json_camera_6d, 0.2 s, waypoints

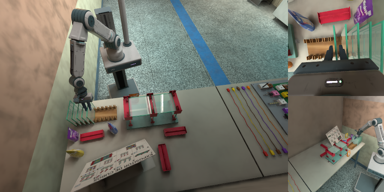R -400 91 926, 6 80 60, -99 12 -7, 20. Base. Camera 1825, -1 -53 -85
{"arm": {"position": [-0.400, 0.091, 0.926], "rotation": [0.129, 0.585, -0.801, -0.990, 0.121, -0.071], "gripper": 0.020}, "base": [0.000, 0.000, 0.000]}

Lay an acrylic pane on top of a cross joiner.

{"arm": {"position": [-0.399, 0.091, 0.927], "rotation": [0.129, 0.585, -0.801, -0.990, 0.121, -0.071], "gripper": 0.000}, "base": [0.000, 0.000, 0.000]}
